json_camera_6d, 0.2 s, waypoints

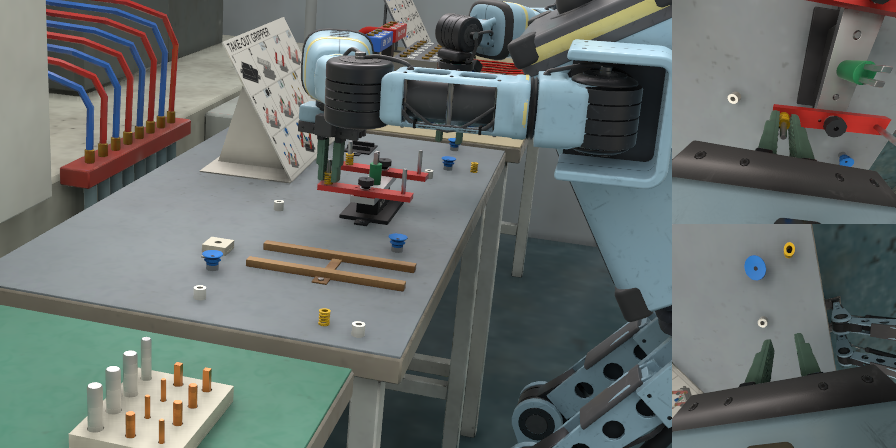R 228 -176 2047, -6 95 31, 93 16 -32, 30. L -12 -89 1799, -7 94 32, 93 18 -33, 14. Base. Camera 581, 6 -94 -32
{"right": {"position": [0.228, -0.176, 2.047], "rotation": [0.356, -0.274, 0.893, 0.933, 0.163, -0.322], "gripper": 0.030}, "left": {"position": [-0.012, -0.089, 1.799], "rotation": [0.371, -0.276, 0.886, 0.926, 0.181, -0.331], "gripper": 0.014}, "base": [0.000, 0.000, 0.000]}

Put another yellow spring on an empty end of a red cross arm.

{"right": {"position": [0.255, -0.167, 2.089], "rotation": [0.315, -0.284, 0.906, 0.947, 0.155, -0.280], "gripper": 0.030}, "left": {"position": [-0.012, -0.089, 1.800], "rotation": [0.371, -0.276, 0.887, 0.926, 0.181, -0.331], "gripper": 0.027}, "base": [0.000, 0.000, 0.000]}
